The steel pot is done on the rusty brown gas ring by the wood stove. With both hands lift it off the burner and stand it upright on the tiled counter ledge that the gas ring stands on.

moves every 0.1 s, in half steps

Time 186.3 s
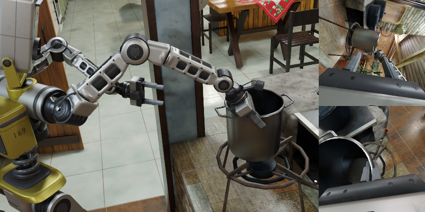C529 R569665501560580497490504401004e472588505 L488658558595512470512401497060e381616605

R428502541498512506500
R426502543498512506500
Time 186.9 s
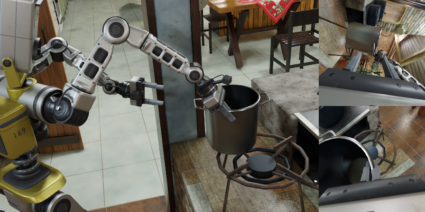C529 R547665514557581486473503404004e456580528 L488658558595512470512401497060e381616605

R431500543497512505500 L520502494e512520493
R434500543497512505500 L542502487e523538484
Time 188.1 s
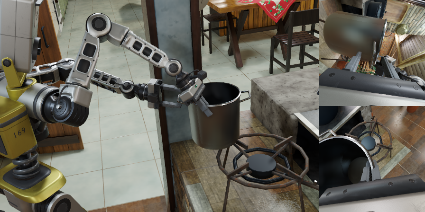C529 R530664524555581478461501408004e440581544 L506660553595512470511401496060e389637597

L500500500500500500460
hold
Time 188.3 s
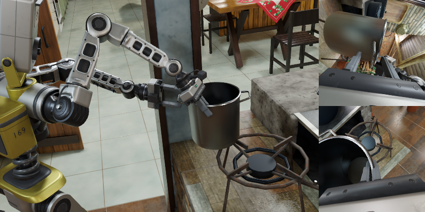C529 R530664524555581478462501408004e440581544 L506660553595512470512401497060e389637597

hold
L502500501500500500460
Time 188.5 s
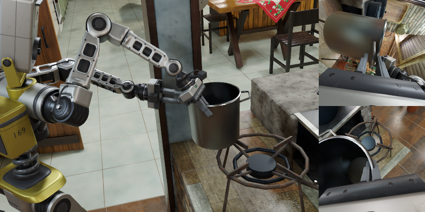C529 R530664524555581478462501408004e440581544 L506660553595512470511401496020e389637597

hold
hold
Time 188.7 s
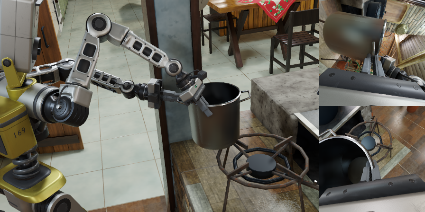C529 R530664524555581478461501408004e440581544 L506660553595512470512401497008e389637597

hold
hold
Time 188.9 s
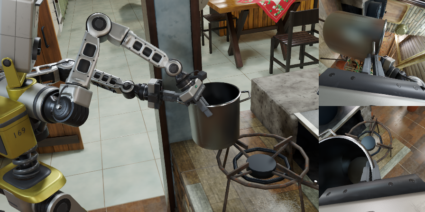C529 R530665524555581478461501408004e440581544 L506660553595512470512401498008e389637597

hold
hold
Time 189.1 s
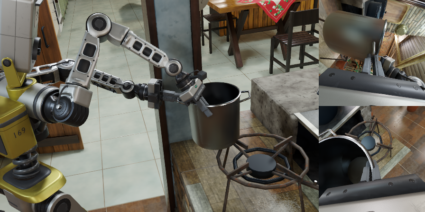C529 R530664524555581478461501408004e440581544 L506660553595512470512401498008e389637597

R500486500 L500486500
R499470502 L500472500
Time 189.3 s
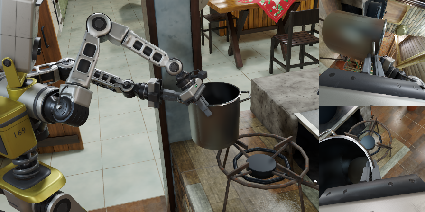C529 R530664524552583478461500408004e440581544 L506658553595512471512401499008e389636597

R500456500 L498460499
R501446503 L498456499
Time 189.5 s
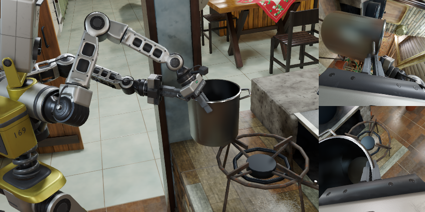C529 R530659524552583478461499408004e439580543 L506654553595512471512401499008e389632597

R503436509e478480486 L500444507506500499500
R506430523501494496500e479482488 L502440518506498499500
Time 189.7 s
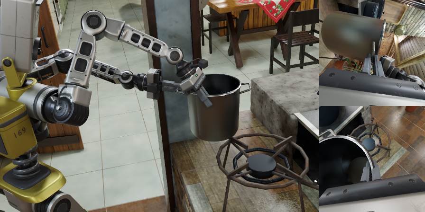C529 R531653526552583478462499408004e437578542 L506647554595512471513401499008e389626596

R515442553502490497500e487496501 L507454543506494499500
R523468582502484497500e503514514 L510476569504488498500
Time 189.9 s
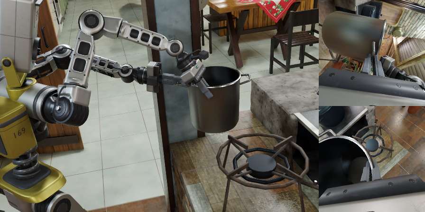C529 R533648532553582480465499406004e435577542 L507643560596512475512401499008e388622597

R529494598501482498500e516524520 L515502582506486499500
R530508596501482498500e525528521 L515516582506486499500
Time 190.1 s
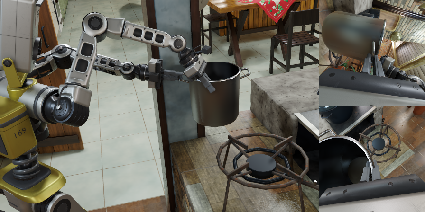C529 R536649542555582483471499404004e437580545 L509644569597512480512401500008e387622598

R528516595501484498500e528532523 L515524579506486499500
R528518595501484498500 L515526579506486499500
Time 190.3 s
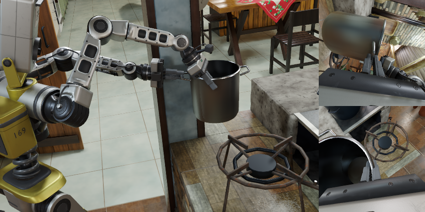C529 R539651553556582486476499403004e440584548 L511646577598512486512401500008e387625599

R528520592501484498500 L516526578504486501500
R527520587501484498500e528548526 L515528572504486501500
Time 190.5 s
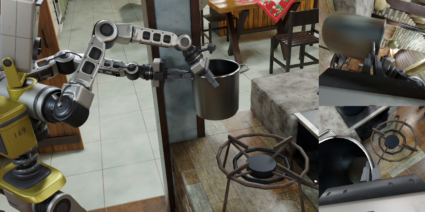C529 R542654562556582489481499402004e443589550 L513649585599512491512401501008e387629599

R520524568503488499500e522546524 L511530555506490499500
R512526544501492498500e514536519 L507534536506494499500
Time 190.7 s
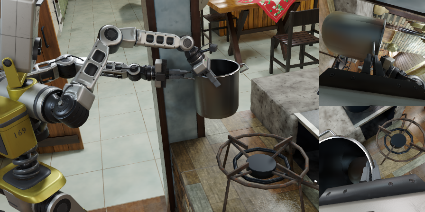C529 R544658569556582491485499401004e445595553 L514653591599512494512401501008e388633599

R504514519501494498500e505518511 L503522514
R499500504e502504504 L499508502
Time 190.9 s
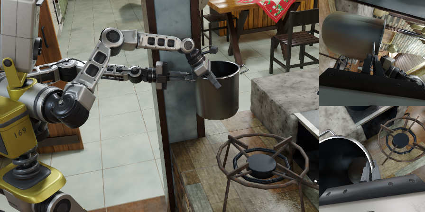C529 R545660570557582491486499401004e446597555 L514655592599512495512401501008e388637598

Re501496498 L498498499504500501500
hold
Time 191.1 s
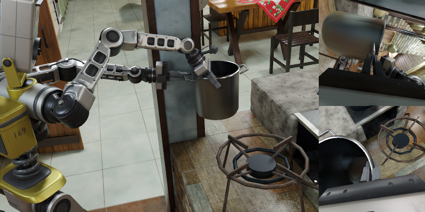C529 R545660570557582492486499401004e446598555 L514655592599512495512401501008e388637598

hold
L498500499
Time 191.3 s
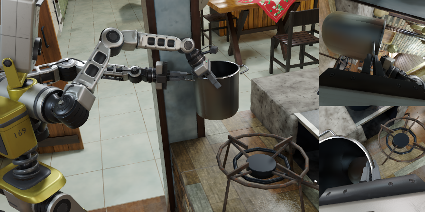C529 R545660570557582492486499401004e446598555 L514655592599512495512401501008e388637598

R497498501 L498504499
R497508501e499508497 L498514499e500514500
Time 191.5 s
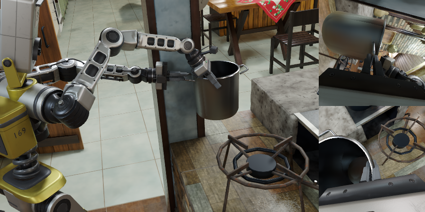C529 R545660570557582492486500401004e446598555 L514655592599512496512401501008e388637598

R497520501e499522497 L500526500e500526500
R498530499e499534497 L500536500e500536500
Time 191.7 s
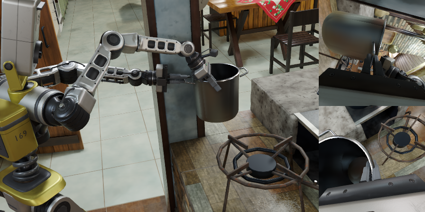C529 R545664570557582492486500401004e446600555 L514659592599512495512401501008e388640598

R497534501e499538497 L500542500e500542500
R497544501e501542498 L498550499e501550498
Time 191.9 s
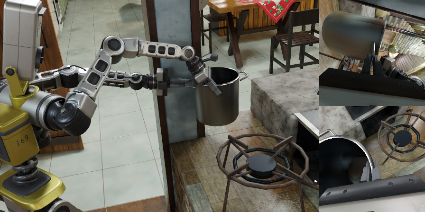C529 R545669570557582492486499401004e446605555 L514664592599512495512401502008e388645598

R497550501e500544500 L498556499e501554498
R497544501e500542500 L500550500e501548498
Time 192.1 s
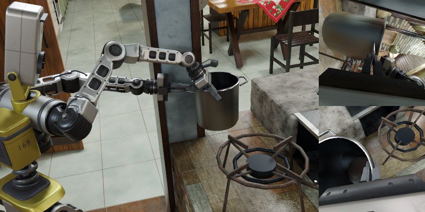C529 R545675570557582492486500401004e446610555 L514670592599512496512401502008e388651598

R498536499e499540497 L500542500e501540498
R497536501e499540497 L498544499e501542498
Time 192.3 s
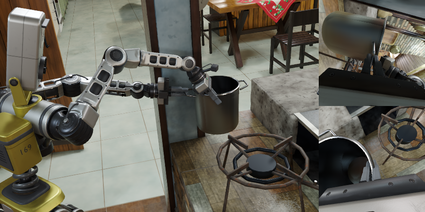C529 R545679570557582492486500401004e446615555 L514674592599512495512401502008e388655598

R497540501e499540497 L498546499e500544500
R497540501e499540497 L499546502e500544500
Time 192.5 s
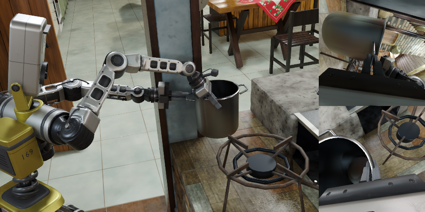C529 R545685571557582492486499401004e446620555 L514680592599512496512401502008e388661598

R497536501e499540497 L500544500e500542500
R498536499e498540499 L498544499e500542500
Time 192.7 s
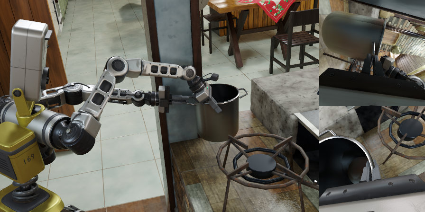C529 R545689570557582492486499401004e446625555 L514684592599512495512401502008e388665598

R497534501e499536497 L498540499e500538500
R497534501e499536497 L498540499e500540500
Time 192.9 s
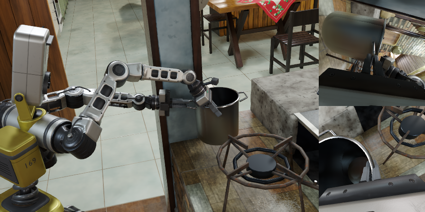C529 R545694570557582492486499401004e446629555 L514689592599512496512401502008e388670598

R497534501e499538497 L500542500e500540500
R498538499e498540499 L500546500e501542498
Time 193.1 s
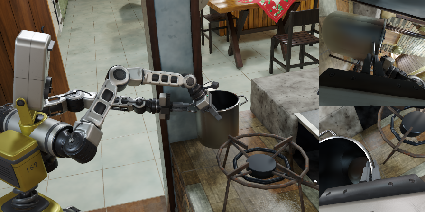C529 R545698570557582492486499401004e446634555 L514693592599512495512401502008e388675598

R497536501e499538497 L500542500e500540500
R497538501e499538497 L498544499e500542500
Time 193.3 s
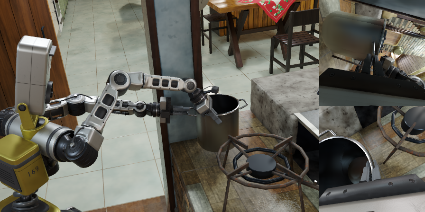C529 R545703570557582492486499401004e446639555 L514698592599512495512401502008e388679598

R497536501e499538497 L499542502e500540500
R497538501e499540497 L500544500e500542500
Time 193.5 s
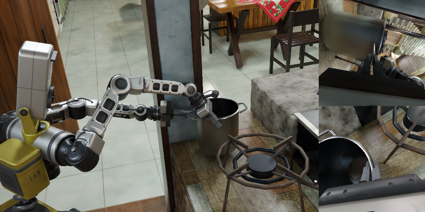C529 R545708570557582492486500401004e446644555 L514703592599512495512401502008e388684598

R497534501e499538497 L500540500e500540500
R497528501e498536496 L498536499e500534500
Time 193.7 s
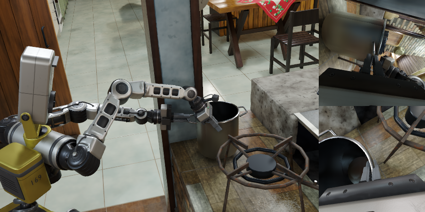C529 R545712570557582492486499401004e446648555 L514707592599512495512401502008e388689598

R497518501e498528496 L498524499e500522500
R497506501e499514497 L500514500
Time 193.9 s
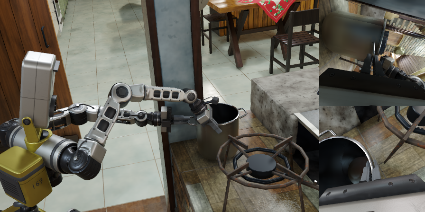C529 R545714570557582492487500401004e446652555 L514709592599511496511401502008e388692598

hold
hold
hold
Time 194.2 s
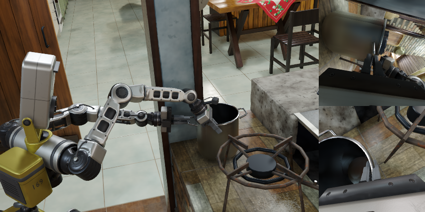C529 R545714570557581492486500401004e446652555 L514709592599511495511401501008e388692598

hold
L500506500503500502540
L500506500503500502540
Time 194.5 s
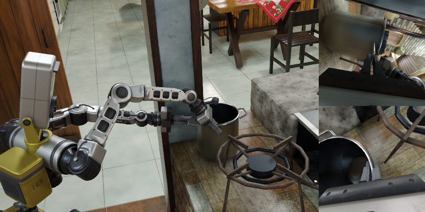C529 R545714570558581492487500401004e446652555 L514710592599512495512401501016e388692598

L500502500504500501540
L500498500503500499513
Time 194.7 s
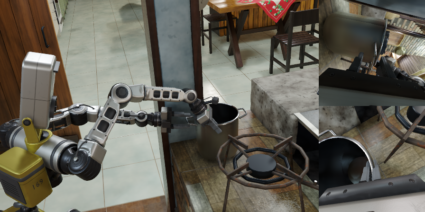C529 R545714570557582492487500401004e446652555 L514710592599512496512401500056e388692598

hold
hold
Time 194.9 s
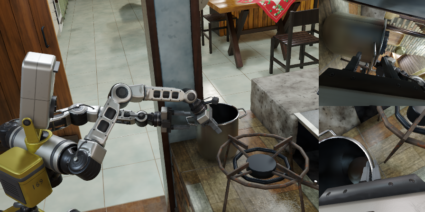C529 R545714570557582492487500401004e446652555 L514710592599512496512401500059e388692598

hold
hold
R507498504 L494498498501500503500
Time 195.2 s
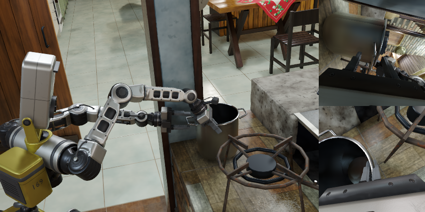C529 R545714570557582492487500401004e446652555 L514710592599512496512401500059e388692598

R529498514500496500500 L477496499501502506500
R551500524501494498500e548546500 L460496502501500510500
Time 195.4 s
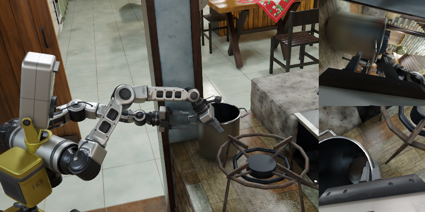C529 R549714572556583493489500401004e449654554 L511709592599515495514401499059e387688600

R566500531501496496500e565560492 L445496504500500514500
R567498532501496496500e573570481 L436494503501500517500
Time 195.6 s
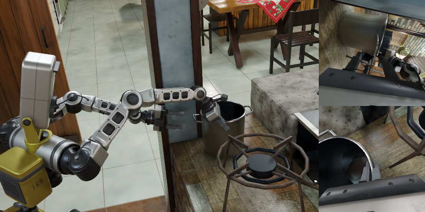C529 R556714576556583494491500400004e456660553 L505709592598520495520402499059e384679604

R557496526501496496500e569570476 L432492505501500517500
R545500522501496496500e567570467 L433490504501500517500
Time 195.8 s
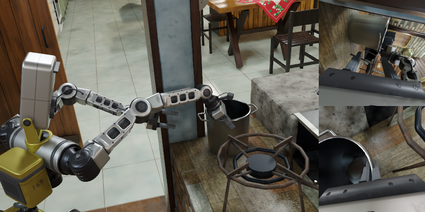C529 R561714578556583496492500400004e464668550 L497708593596526495526403498059e379670607

R528498516e553554468 L435488505501500517500
R514500507e527526484 L440488504501500517500
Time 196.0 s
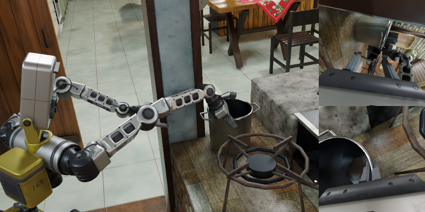C529 R564715579556583497493501400004e470674545 L490707593595532496532405498059e375661607

R505498503e507506500 L456490502500500512500
L478494500
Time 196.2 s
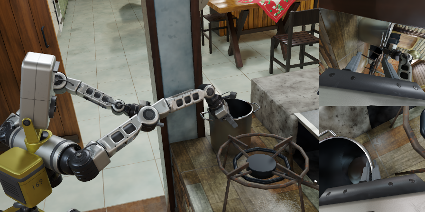C529 R564715580557582497493501400004e471675545 L486706593594535496535406499059e372655607

hold
L501500498
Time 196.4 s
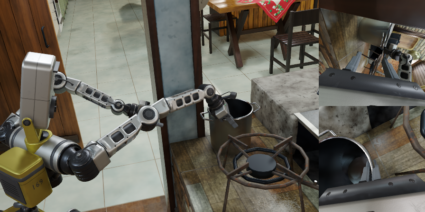C529 R564715580557582497494501400004e470674545 L486706593593535496535406499059e371654607

L501500498
hold
